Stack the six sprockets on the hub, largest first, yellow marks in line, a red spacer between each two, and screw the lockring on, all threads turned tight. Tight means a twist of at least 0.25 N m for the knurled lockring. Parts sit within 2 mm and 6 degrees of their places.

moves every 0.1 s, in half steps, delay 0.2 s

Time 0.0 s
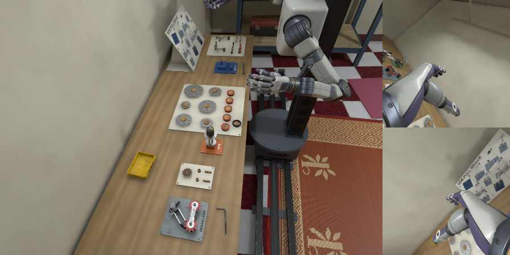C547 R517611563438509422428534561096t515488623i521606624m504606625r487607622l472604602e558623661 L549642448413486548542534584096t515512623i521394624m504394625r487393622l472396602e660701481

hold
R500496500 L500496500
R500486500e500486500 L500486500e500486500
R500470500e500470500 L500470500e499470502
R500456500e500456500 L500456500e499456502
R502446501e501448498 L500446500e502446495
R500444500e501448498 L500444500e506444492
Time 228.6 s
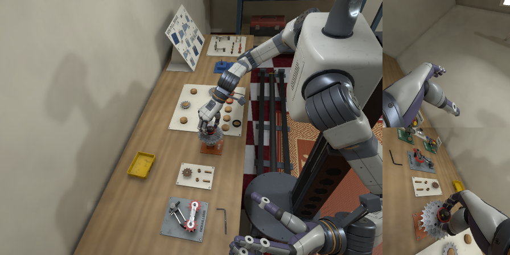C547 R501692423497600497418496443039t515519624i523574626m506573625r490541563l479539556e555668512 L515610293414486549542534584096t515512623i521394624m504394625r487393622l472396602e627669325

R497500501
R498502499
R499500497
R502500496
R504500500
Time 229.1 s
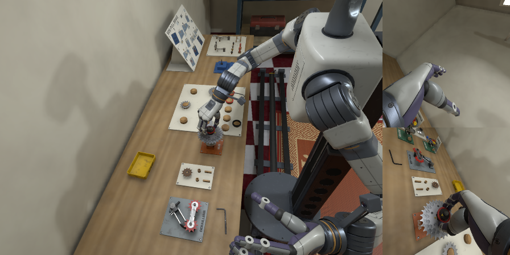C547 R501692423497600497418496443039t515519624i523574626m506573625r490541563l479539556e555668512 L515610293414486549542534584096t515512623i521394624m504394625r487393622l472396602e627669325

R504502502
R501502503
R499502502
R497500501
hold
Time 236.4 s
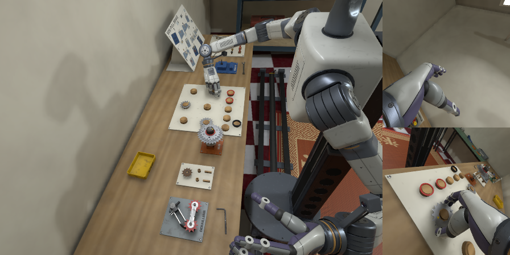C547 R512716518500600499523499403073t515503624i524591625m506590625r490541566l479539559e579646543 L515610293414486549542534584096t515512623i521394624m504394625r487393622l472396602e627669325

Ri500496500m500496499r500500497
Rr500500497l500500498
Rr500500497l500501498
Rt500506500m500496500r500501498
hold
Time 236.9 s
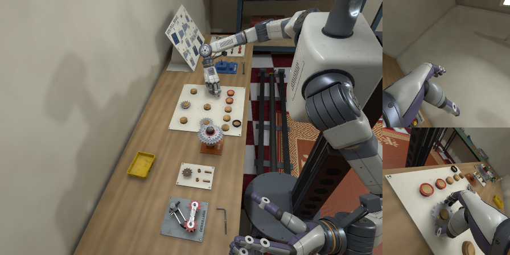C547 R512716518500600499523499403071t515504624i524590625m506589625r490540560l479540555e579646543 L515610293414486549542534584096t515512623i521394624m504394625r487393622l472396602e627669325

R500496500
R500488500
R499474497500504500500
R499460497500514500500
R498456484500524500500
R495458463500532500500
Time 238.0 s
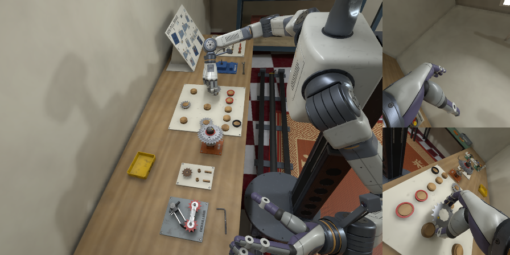C547 R509703503499600498489498401071t515503624i524589625m506589625r490541560l479540555e586642547 L515610293414486549542534584096t515512623i521394624m504394625r487393622l472396602e627669325

R489476418498540499500
R486476419497538501500
R487474417497538501500
R488474420499538502500
R488476420500540500500
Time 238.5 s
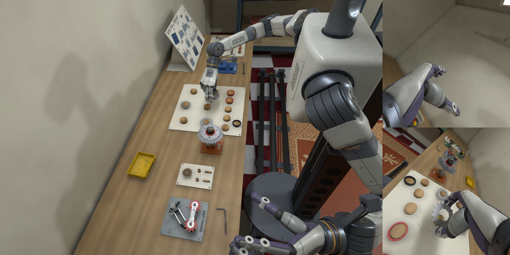C547 R506697483499600498458498409071t515503624i524589625m506589625r490541560l479540555e585643547 L515610293414486549542534584096t515512623i521394624m504394625r487393622l472396602e627669325

R488476420500538500500
R487476417498540499500
R488474420497540501500
R488476420499540502500
R487476422499538502500
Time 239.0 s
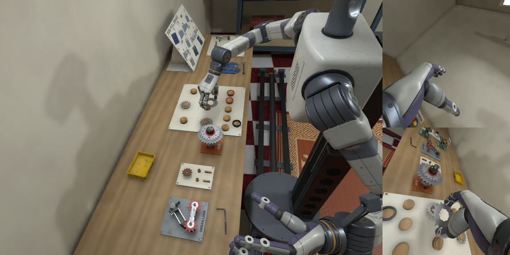C547 R503691463498600498430497429071t515503624i524589625m506589625r490541560l479540555e576650541 L515610293414486549542534584096t515512623i521394624m504394625r487393622l472396602e627669325

R487476426500536500500
R490480440500528500500
R492486459500520500500
R496494479500512500500
hold
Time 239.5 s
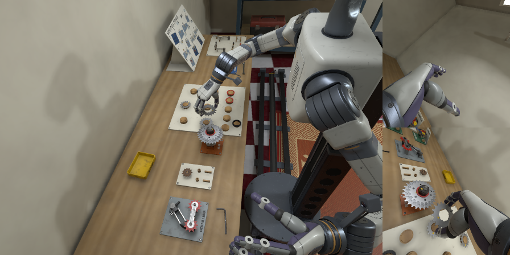C547 R500686446497600499413497450071t515503624i524589625m506589625r490541560l479540555e564660528 L515610293414486549542534584096t515512623i521394624m504394625r487393622l472396602e627668325

hold
hold
hold
R502500481
R502500461
R504500443
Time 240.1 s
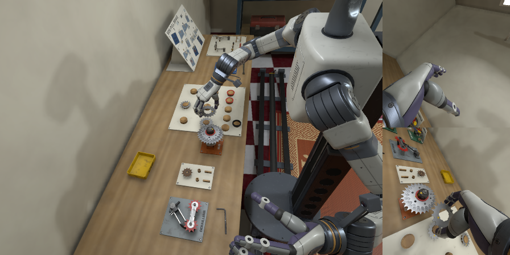C547 R500686445497600499412497452071t515503624i524589625m506589625r490541560l479540555e563661526 L515610293414486549542534584096t515512623i521394624m504394625r487393622l472396602e627669325

R504502434
R504502427
R505502430502500501500
R504506443
R504512458e482508468
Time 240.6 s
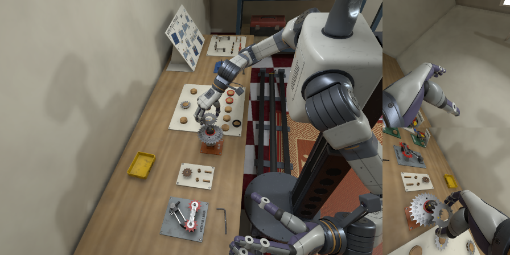C547 R500686430497600499412497452071t515503624i524589625m506589625r490541560l479540555e554666513 L515610293414486549542534584096t515512623i521394624m504394625r487393622l472396602e627669325

R501518478
R501522492
R502518501
R504512502
R502504501
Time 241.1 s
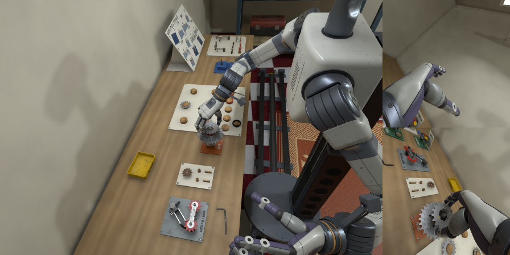C547 R501690423496600500412497452071t515503624i524589625m506589625r490541560l479540555e553668509 L515610293414486549542534584096t515512623i521394624m504394625r487393622l472396602e627669325

R499502502
R497502503
R496502500
hold
R501500498
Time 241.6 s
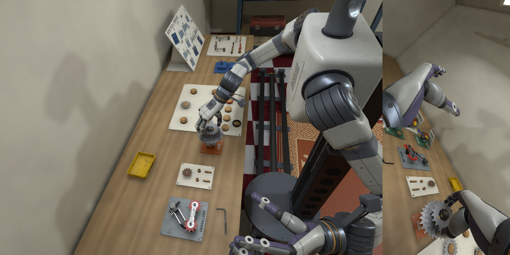C547 R501691423496600500412497452071t515503624i524589625m506589625r490541560l479540555e554668509 L515610293414486549542534584096t515512623i521394624m504394625r487393622l472396602e627669325

R503500499
hold
R502500501
R499502502
hold
R500502500
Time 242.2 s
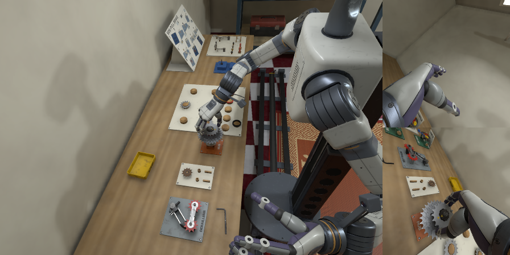C547 R501691423496600500412497452071t515503624i524589625m506589625r490541560l479540555e554669509 L515610293414486549542534584096t515512623i521394624m504394625r487393622l472396602e627669325

hold
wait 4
R500502500
R500504500
R500506500
R500506500
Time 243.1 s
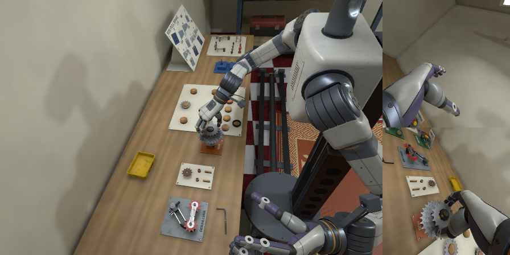C547 R501692423496600500412497452071t515503624i524589625m506589625r490541560l479540555e554669509 L515610293414486549542534584096t515512623i521394624m504394625r487393622l472396602e627669325

R500508500
R500512500
hold
R500504500t501505501i499498501m500498500r500500499l500500499
Rt500502500i500499500m500499500
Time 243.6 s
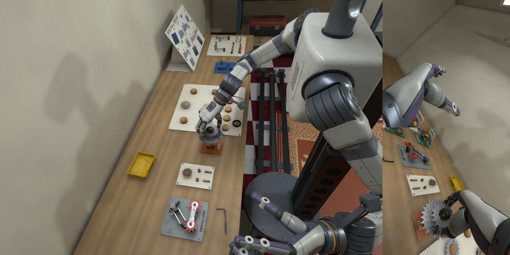C547 R501694423496600500412497452071t515503624i524589625m506589625r490541560l479540555e555669509 L515610293414486549542534584096t515512623i521394624m504394625r487393622l472396602e627669325

Rt500499500i500501500m500501500r500500501l500500501
Rt500497500i500503500m500503500r500500501l500500501
Rt500495500i500505500m500505500
Rt500493500i500506500m500507500r500500502l500500502
Rt500494500m500505500r500499503
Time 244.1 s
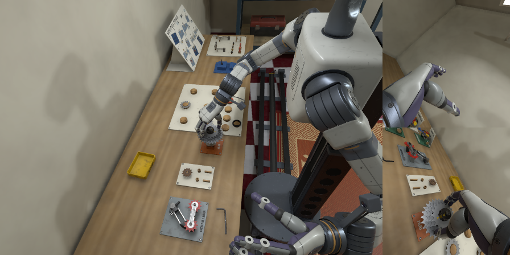C547 R501694423496600500412497452078t515500624i524593626m506592625r490541560l478540555e555669509 L515610293414486549542534584096t515512623i521394624m504394625r487393622l472396602e627669325

Rt500498500m500502500r500498503
Rt500501500r500499503l500500502
Rt500502500
Rr500501502l501499502
Rl501499502
hold
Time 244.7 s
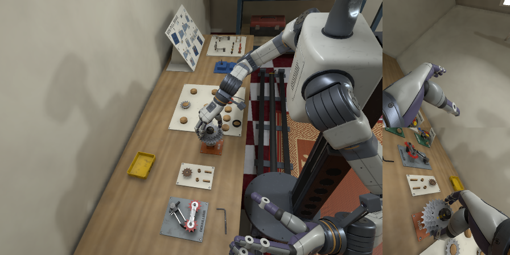C547 R501694423496600500412497452086t515496624i524597625m506597625r490540565l479539559e555670509 L515610293414486549542534584096t515512623i521394624m504394625r487393622l472396602e627669325

hold
R500476500t500501500i500499500m500499500
R501452503m499500500
R505434518500498500500t500506501i500498500m500498500r500500499l500500499
R516438538501496498500t500504500i500496500m500496500r499500500l500500499
R526464569501496498500t500504500i500499500m500498500
R536496591500496500500t500502500i500496500m500496500r500500501l500500501
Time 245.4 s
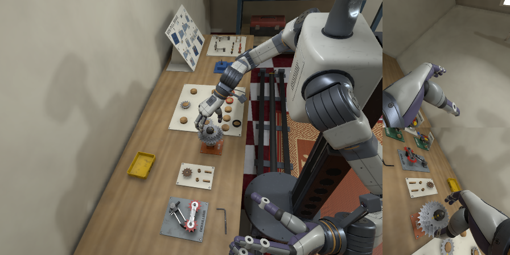C547 R502683426497600500413497451079t515501625i524594626m506595625r490540565l479539559e552666512 L515610293414486549542534584096t515512623i521394624m504394625r487393622l472396602e627669325

R541520604498494499500t500503500i500498500m500498500r501500500l501500500
R542526607t500504500i500497500m500497500r500500497l500500498e601460603
R541528604501496498500t500501500i500499500m500499500r499500500l501500500e604448595
R541528604501496498500t500504500i500497500m500497500r500500499l500500499
R542528602500496500500t499500500i500499500m500499500r500500502l500500501
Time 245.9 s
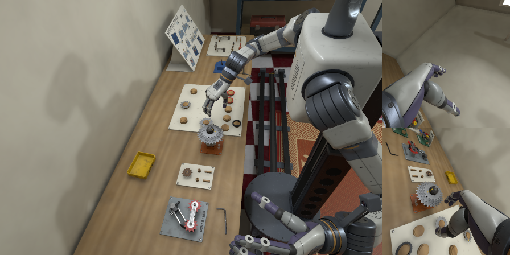C547 R512686451497600499415497448071t515505625i524591625m506591625r490540564l479539558e574657535 L515609293414486549542534584096t515512623i521394624m504394625r487393622l472396602e627669325

R543528605500496500500t500505500i500498500m500497500r500500499l500500499
R542526607500496500500t500503500i500496500m500495500r500500501l500500501
R539526608501496498500i500498500m500498500
R540528606499496497500t500505500i500497500m500497500r500501498l500500499
R538532601498496499500t500504500i500495500m500495500r500500501l500500501
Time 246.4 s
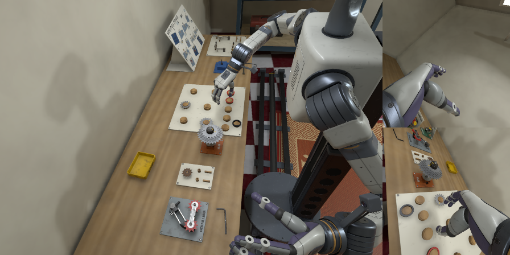C547 R523693477497600499417498444062t515509625i524587625m506586625r490540566l478539559e600636551 L515610293414486549542534584096t515512623i521394624m504394625r487393622l472396602e627669325

R535548588500496500500r500500501
R525564566500496500500t500502500i500495500m500496500
R514566537500496500500t500504500i500499500r500500499l501500499
R504554515t500499500m500499500r499500500l501500500
R502530501t500503500i500497500m500497500r500500499l500500499
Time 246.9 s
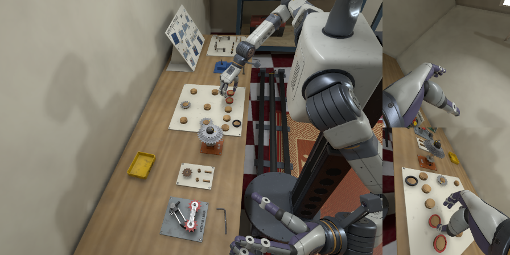C547 R530704496498600499419497442052t515513625i524581625m506581625r490540566l478539560e611621554 L516610293414486549542534584096t515512623i521394624m504394625r487393622l472396602e627669325

R501512498t500499500i500499500m500499500r500500501l500500501
hold
Rm500501500
hold
hold
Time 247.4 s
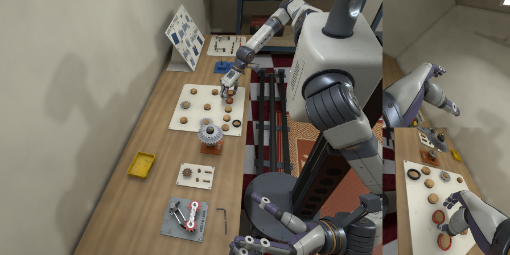C547 R531710497498600499419497441051t515514625i524580625m506580625r490540566l479539560e610624553 L515610293414486549542534584096t515512623i521394624m504394625r487393622l472396602e627669325

Rl500500499
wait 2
R500514500
R502530501
R502538501
R502532501
R500520500
R500510500
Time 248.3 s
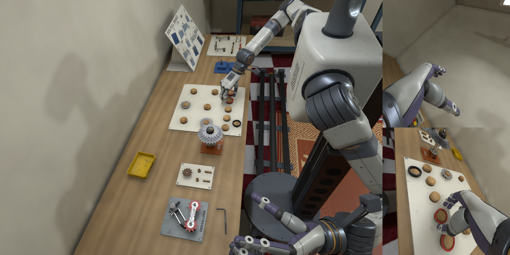C547 R531715497498600499419497441051t515514625i524580625m506580625r490540566l478539559e609627553 L515610293414486549542534584096t515512623i521394624m504394625r487393622l472396602e627669325

hold
hold
R500500500t500505500i500495500m500495500
hold
Rt500505500i500495500m500495500
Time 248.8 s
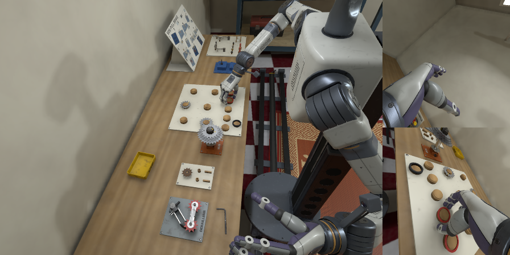C547 R531717497498600499419497441049t515515625i524579626m506578625r490540566l478539559e609628552 L515610293414486549542534584096t515512623i521394624m504394625r487393622l472396602e627669325

Rt500505500i500495500m500495500
Ri500495500m500495500
Rt500501500i500499500m500499500
Rt500504499i500499499m500499499r500500498l501500499
Rt500505499r500500497l501501498
Rt500506499i500497499m500497499r500500497
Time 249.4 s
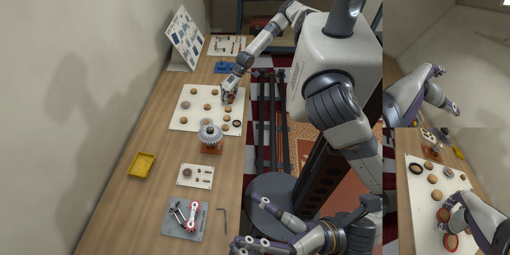C547 R531717497498600499419497441040t515518625i524573626m506573626r490540566l479539559e609628552 L515610293414486549542534584096t515512623i521394624m504394625r487393622l472396602e627669325

Rr500501498l500500498
hold
hold
R500490500
R498478499
R498458499
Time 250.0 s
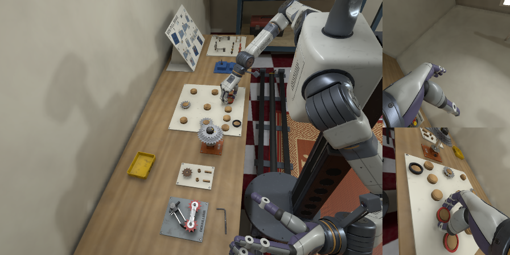C547 R531716497498600499419498441039t515519625i524573625m506573625r490541563l479539556e609628552 L515610293414486549542534584096t515512623i521394624m504394625r487393622l472396602e627669325

R501440498i499497500r500500499l500501499
R500420500
R499408497
R497402492
R493404481
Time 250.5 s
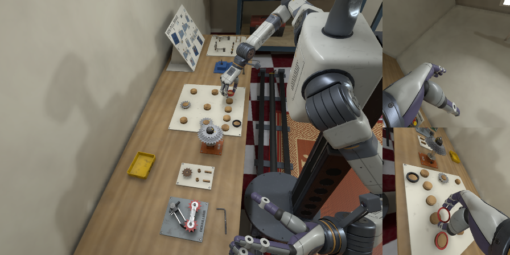C547 R530700497498600499419498441039t515519625i524573625m506573625r490541562l478540556e612618554 L515610293414486549542534584096t515512623i521394624m504394625r487393622l472396602e627669325

R485418460
R477434439
R468454420
R461472408500502500500e417602489
R459488400
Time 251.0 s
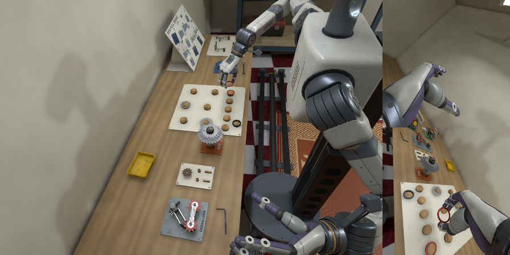C547 R527682487498600499419498441039t515519625i524573625m506573625r490541562l478540555e611616554 L515610293414486549542534584096t515512623i521394624m504394625r487393622l472396602e627669325

R460498399
R461504397
R460506399
R460504399
R460504399
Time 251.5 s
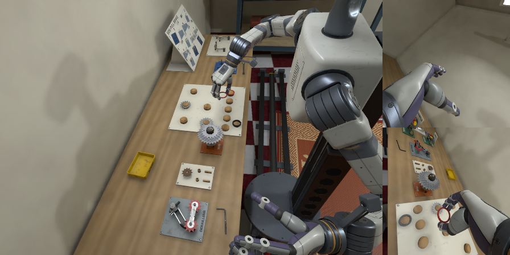C547 R517680462498600499419498442039t515519625i524573625m506573625r490541562l478540555e586643547 L515610293414486549542534584096t515512623i521394624m504394625r487393622l472396602e627668325

R459504400
R459506400
R461510401500502500500
R464514405
R471518423
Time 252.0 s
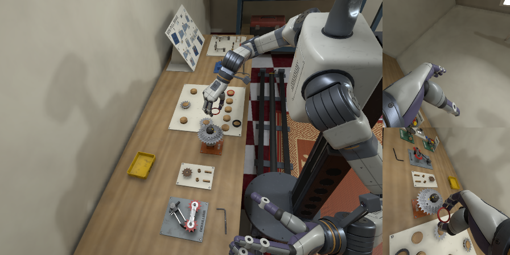C547 R506682435498600499418498442039t515519625i524573625m506573625r490541562l478540555e557661522 L515610293414486549542534584096t515512623i521394624m504394625r487393622l472396602e627668325

R480518447
R490512474
R497506492
hold
hold
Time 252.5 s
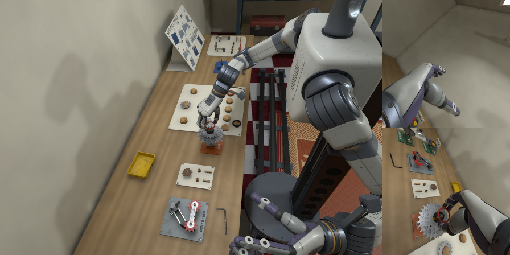C547 R501685423498600499418498443039t515519625i524573625m506573625r490541562l478540555e550665510 L515610293414486549542534584096t515512623i521394624m504394625r487393622l472396602e627669325

hold
R500512500499500502500
R502524501498500504500
R502532501
R502528501
R502520501
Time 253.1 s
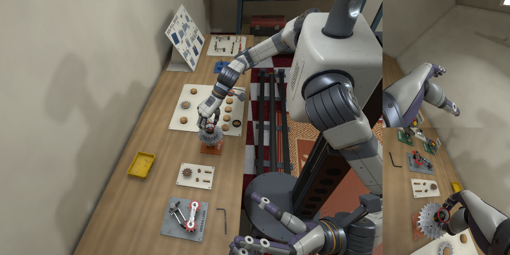C547 R501688423497600499418496443039t515519625i524573625m506573625r490541562l478540555e553666511 L515610293414486549542534584096t515512623i521394624m504394625r487393622l472396602e627669325

R502512501
hold
R499502502
R497500501
R496500500t501505500
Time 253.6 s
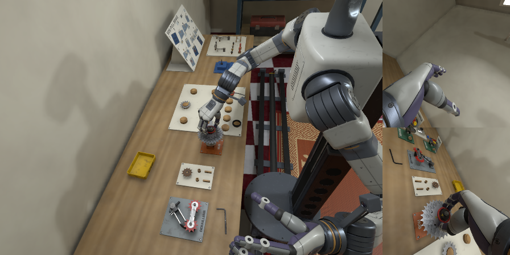C547 R501692423496600498418496443039t515519625i524573625m506573625r490541562l478540555e554667511 L515610293414486549542534584096t515512623i521394624m504394625r487393622l472396602e627669325

R497500497
hold
R503502497
R504502500
R503500503
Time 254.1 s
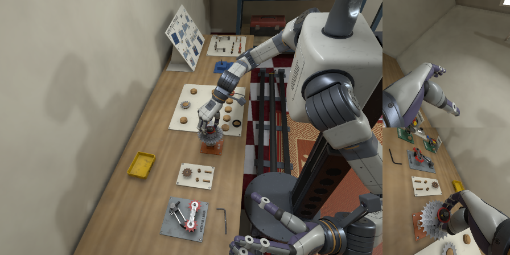C547 R501692423496600498418496443039t516519625i524573625m506572625r490541562l478540555e554667511 L515610293414486549542534584096t515512623i521394624m504394625r487393622l472396602e627669325

R500500504
R497502501
hold
R499500497
R501500498e496494500
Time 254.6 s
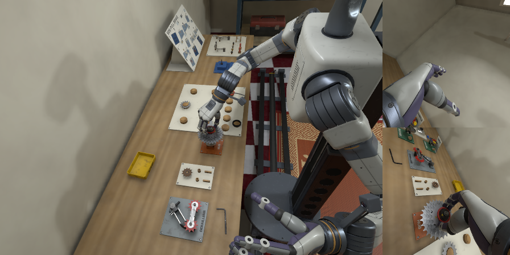C547 R501692423496600498418496443039t516519625i524573625m506572625r490541562l478540555e554667511 L515610293414486549542534584096t515512623i521394624m504394625r487393622l472396602e627669325

R503502499
hold
R502502501
R501502503
R499502502
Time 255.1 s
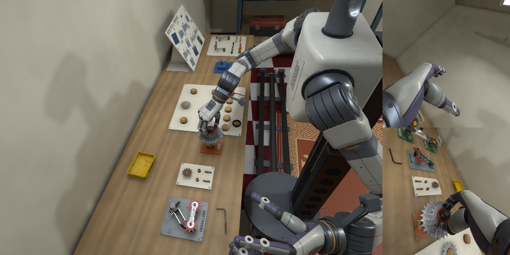C547 R501692423496600498418496443039t515519625i524573625m506573625r490541562l478540555e554667512 L515610293414486549542534584096t515512623i521394624m504394625r487393622l472396602e627669325

R497502501
R498502499
R500504500
hold
hold
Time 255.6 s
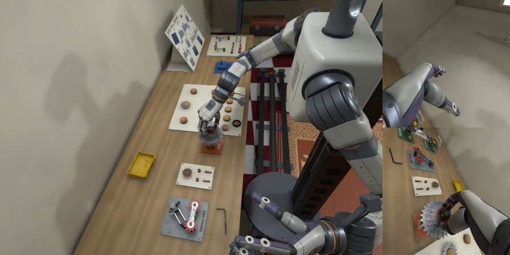C547 R501692423496600498418496443039t516519625i524573625m506573625r490541562l478540555e554667512 L515610293414486549542534584096t515512623i521394624m504394625r487393622l472396602e627669325

hold
R500504500
R500506500
hold
Rt500504499i500498500m500498500
Rt500501500i500499500m500499500
Rt500499500i500501500m500501500
